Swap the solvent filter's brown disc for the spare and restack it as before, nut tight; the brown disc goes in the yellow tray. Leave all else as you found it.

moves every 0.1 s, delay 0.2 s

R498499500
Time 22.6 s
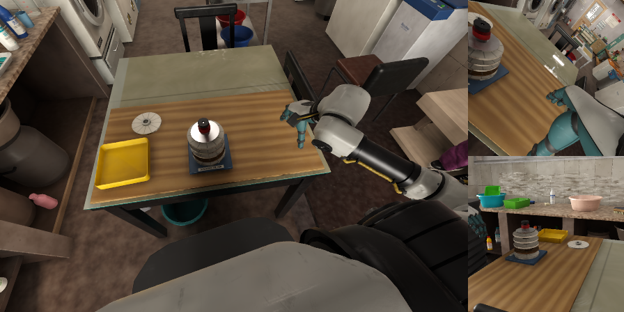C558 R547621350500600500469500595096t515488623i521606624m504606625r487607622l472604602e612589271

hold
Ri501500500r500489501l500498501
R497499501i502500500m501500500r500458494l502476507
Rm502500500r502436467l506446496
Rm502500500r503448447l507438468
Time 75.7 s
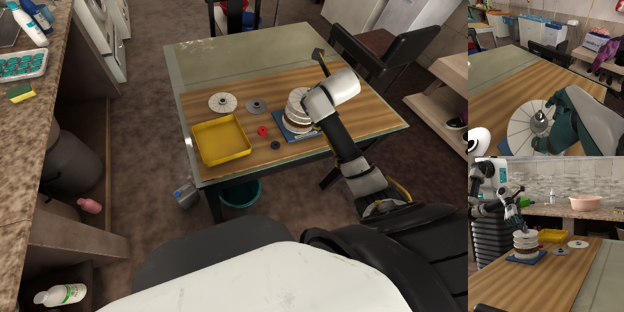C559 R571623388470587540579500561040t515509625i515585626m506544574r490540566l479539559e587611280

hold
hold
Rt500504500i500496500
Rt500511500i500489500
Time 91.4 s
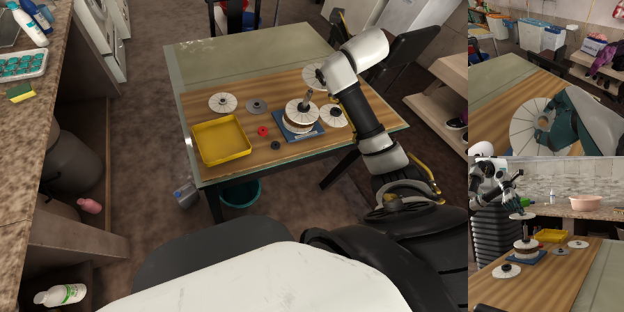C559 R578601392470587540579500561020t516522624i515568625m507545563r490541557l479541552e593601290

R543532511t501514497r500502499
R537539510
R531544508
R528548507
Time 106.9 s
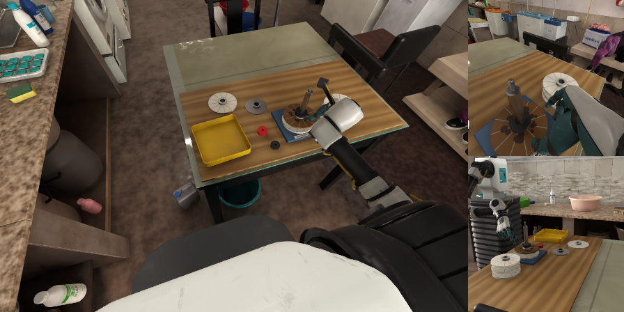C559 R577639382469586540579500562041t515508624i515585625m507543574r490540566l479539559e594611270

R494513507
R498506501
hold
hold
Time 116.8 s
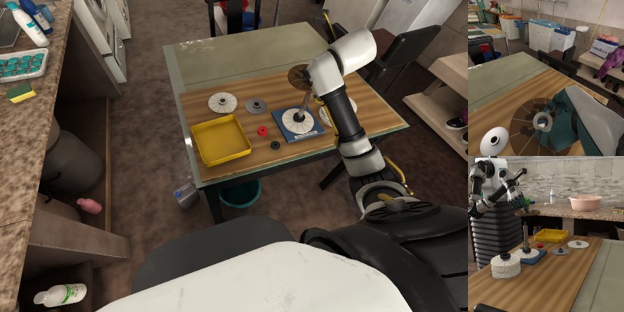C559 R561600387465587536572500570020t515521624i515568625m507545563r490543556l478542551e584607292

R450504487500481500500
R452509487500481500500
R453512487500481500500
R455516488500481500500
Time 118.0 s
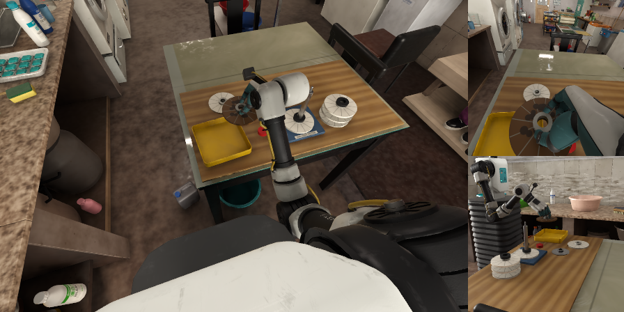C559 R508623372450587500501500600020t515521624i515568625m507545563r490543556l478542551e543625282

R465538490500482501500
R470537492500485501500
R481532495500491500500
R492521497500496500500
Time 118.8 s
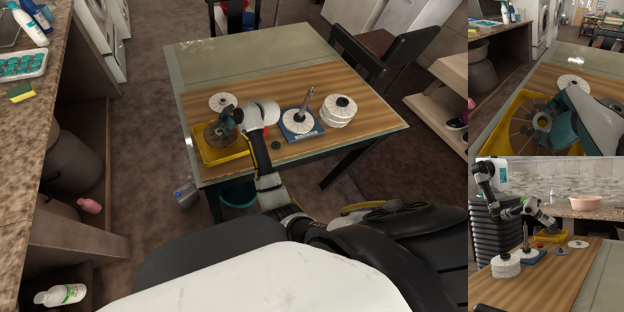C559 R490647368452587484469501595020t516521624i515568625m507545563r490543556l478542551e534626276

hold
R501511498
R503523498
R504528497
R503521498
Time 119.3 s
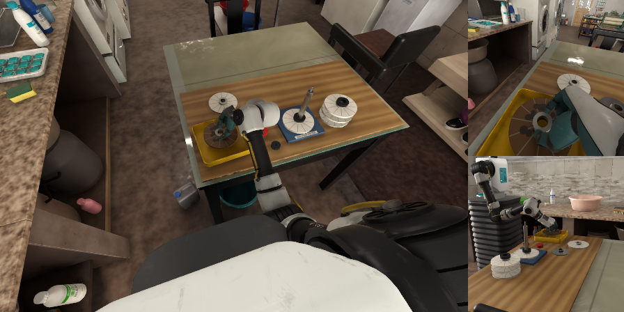C559 R491650367452587484470501595020t516521624i515568625m507545563r490543556l478542551e534627276

R501512498
hold
R499499499
hold
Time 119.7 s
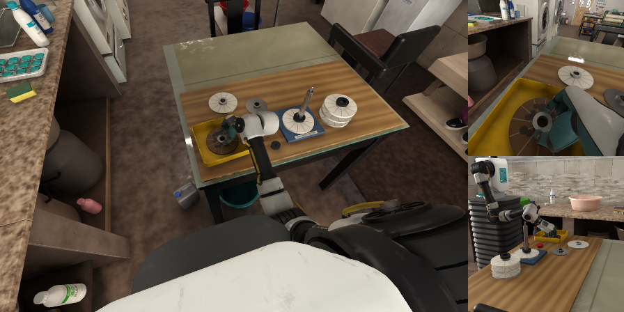C559 R492658367452586484470500595020t516521624i515568625m507545563r490543556l478542551e536627273

hold
R499499499500501500500t501507499i501493499
R499499499500502500500t500501500i500500501
R499498499t500498500i500502500
R499496499t500496500i500504500
R499490499t500490500i500512499m500499503r500499502l500499501
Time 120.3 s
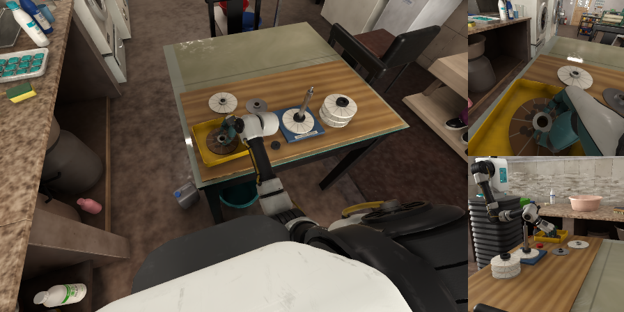C559 R492658367452586485471500596022t516520624i516569626m507545563r490543556l478542551e536628273

R499481500501501500500t500479500i500525500m500499506r500497503l501497503
R500471503501502500500t500484500i500520500r500498506l501498505
R499465509500504500500m499500506r500499504
R500467524500508499500t500498500m499500506l500500502
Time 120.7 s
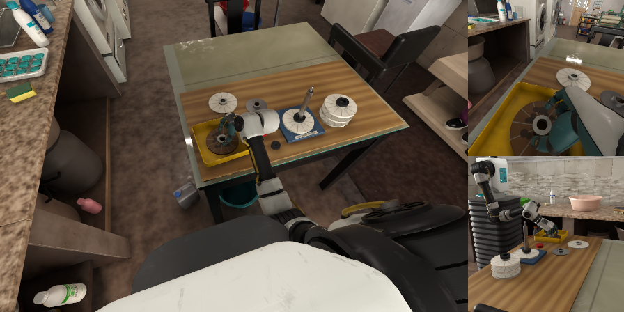C559 R491653367452587486472500596045t516506625i515587626m507543567r490541558l478540553e535627273

R499473538500513499500t499500500r500500502l500500502
R499482547500517500500m500500503r500500502
R499486550500518500500r500500502
R499493549500519500500r500500502l500500502
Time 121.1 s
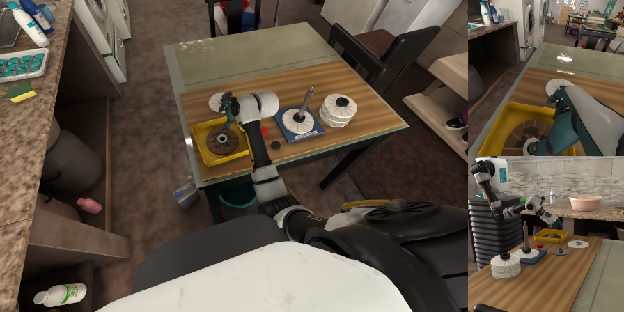C559 R492643376451587491482500598053t516500625i515593626m506543573r490540562l478539556e532625281

R499497549501519500500r500500502
R499505547501519499500r500500502
R499509547501519499500l501500501
R499514542501518500500r500500501
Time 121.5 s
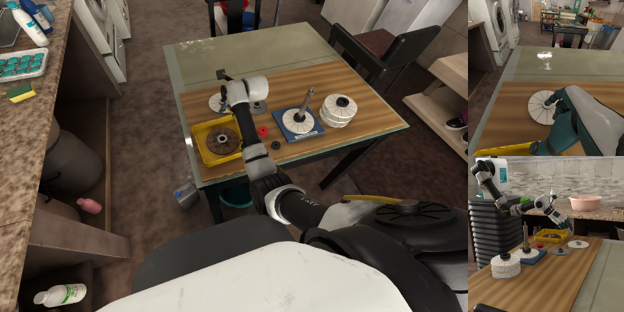C559 R491640399450586505511501599053t515501624i515593625m506543574r490540565l478539559e526617293

R499517538501516500500
R499520529501513499500
R499523518501508499500
R499520507
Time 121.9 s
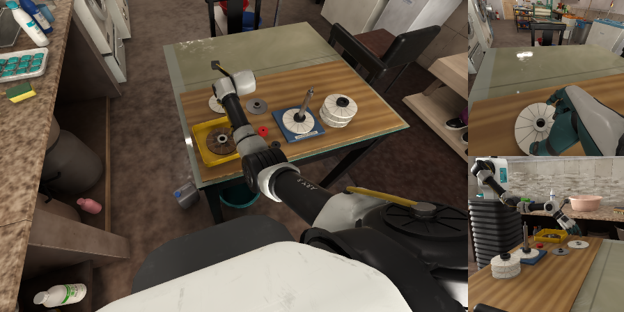C559 R491646417453587516533501594053t515501624i515593625m506543574r490540566l479539559e521607305

R500510501
hold
R500499498
hold
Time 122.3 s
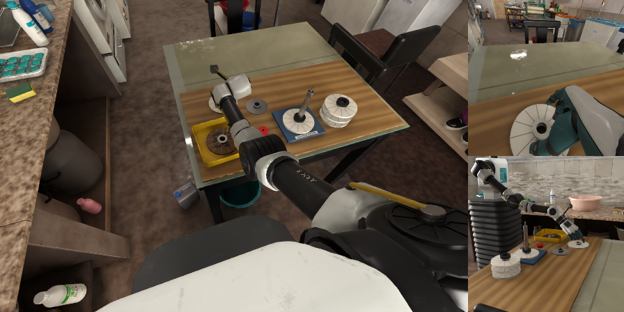C559 R491653421454587519538500593053t515501624i515593625m506543574r490540566l479539559e519600310

R499500498t500505500i499494500
R499507496t500512500i499488500
R498515495
R499516495t500511500i500489500
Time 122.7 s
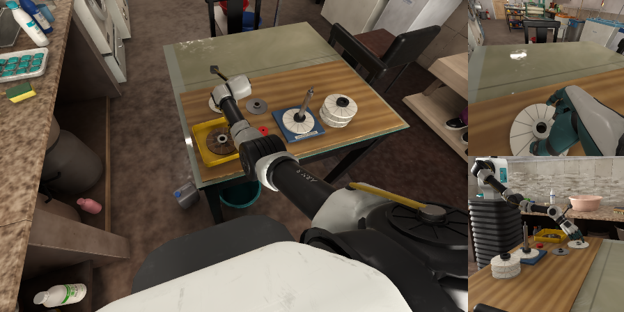C559 R491653421454587519538500593049t515503625i515590626m506543574r490540566l479539559e519601310

R499508498t500510500i500488500
Rt500509500i500488500
R500501498t499509500i500494500
R500501498500501500500t499510500i500494500
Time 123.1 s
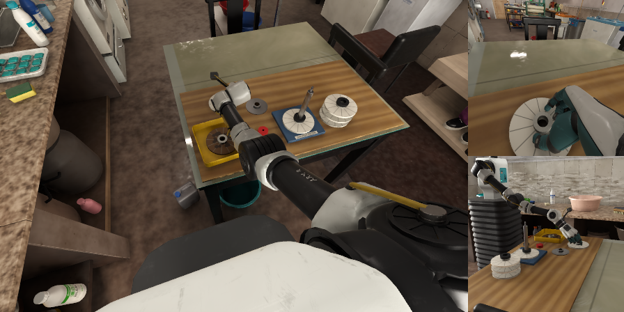C559 R491659420454587519538500593028t516516625i515575626m506543574r490540566l479539559e519600310

Rt499503499i501493499
Rt500507498i502488497m500500497r500500497l500500498
Rt500511497i502485496
R500500498m500500497r500500497l501500497
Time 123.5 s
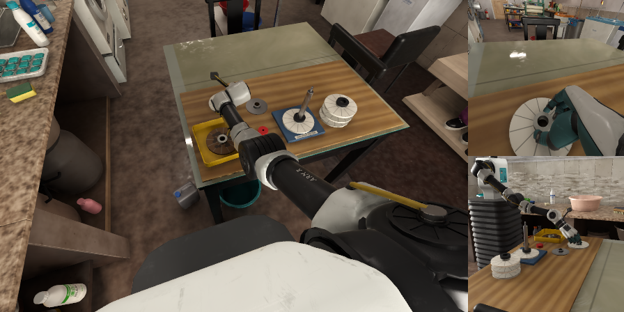C559 R491659420454586519539500592021t516521625i515570626m506543574r490540566l479539559e519600311

R500497497t499514497i501486496m500500497r500500497l501501497
R502486497i501486497m500500497r500500497
R507471495500501500500t500512498i501488498m500500497r500500497l500500498
R519460492500504500500t501510498i502489498m500500497r500500497l500500498
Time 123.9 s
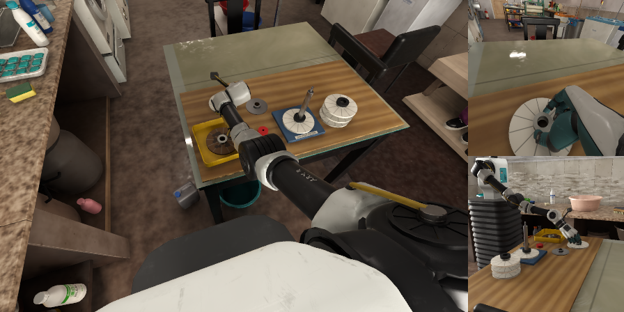C559 R491659419454587519539500592020t516521624i515568625m506543570r490540562l479540556e519600310

R531459486500507500500t502509499i502490498m500500497l500500498
R538459484500508500500t502511498i502488497m500500497r500501497l500501498
R540458483500508500500t501512498i501487497m500500497l500501498
R540458483500509500500t501514497i502486496m500501498
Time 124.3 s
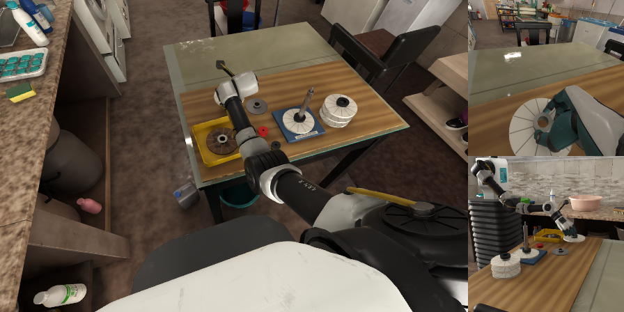C559 R500644416455587523545500589020t516521624i515568626m506543566r490540559l479540553e522608304

R541459483500509500500r499501499l500501499
R543461482499509500500m500501499
R545463481499509500500r499501499
R546465481500509499500
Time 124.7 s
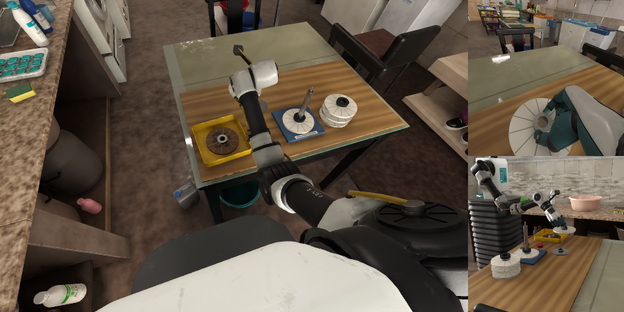C559 R517629410458586528555500583020t516521624i515567625m506544563r490541557l478541551e530614300

R547468481500509499500
R548470480500509500500
R549473480500509500500
R551475479500509500500
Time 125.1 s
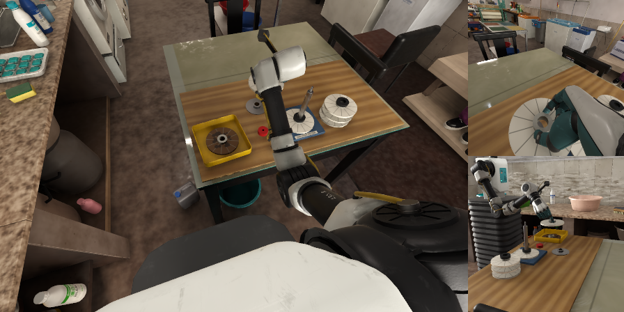C559 R535616403462587533565500576020t516521624i515567625m506545563r490542556l478541551e543616298

R551478479499508500500
R551480479499508500500
R550484480500508500500
R537496484500507500500
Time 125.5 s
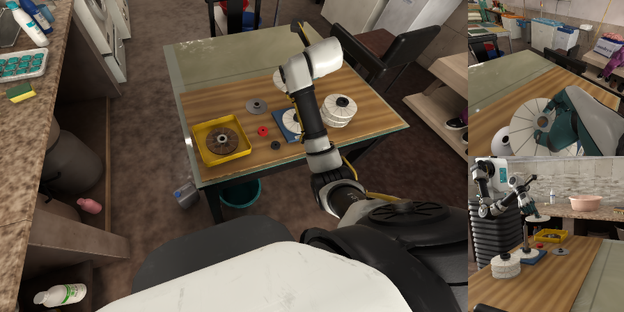C559 R556607395466587537574500567020t516521624i515567625m506545563r490542556l478541551e564614296

R524507489
R510508494
hold
R499499499500501499500
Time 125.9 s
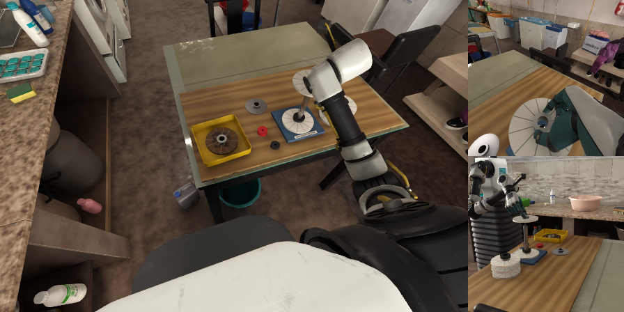C559 R570607389469587539579500561020t516521624i515567625m506545563r490542556l478541551e585608289

hold
hold
Rt502514497r500501500
R500502500
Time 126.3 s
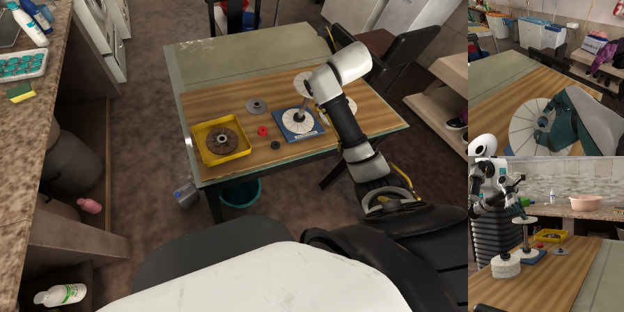C559 R570608389470587540580500561020t516521624i515567625m506545563r490542556l478541551e587607288

R500512501
R500519502
R500520501
R500519500
R499523499
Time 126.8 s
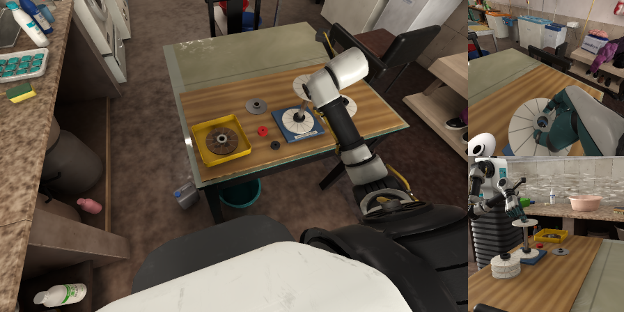C559 R571612390470587539579500561020t517521624i515567625m506545563r490543556l478541551e586609287

R499528499
R499534499
R500537499
R499539499
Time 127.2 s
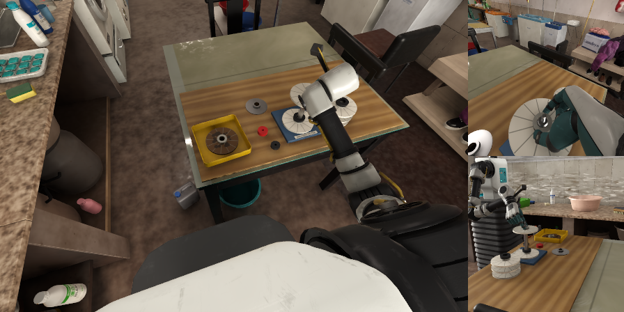C559 R571622390470587539579500561021t517520624i515567625m506545563r490543556l478541551e584612283

R499537499
R499532499t501510499i500491498r500501499
R499526499t501506499i500495499
R499519499m500500501r500500501
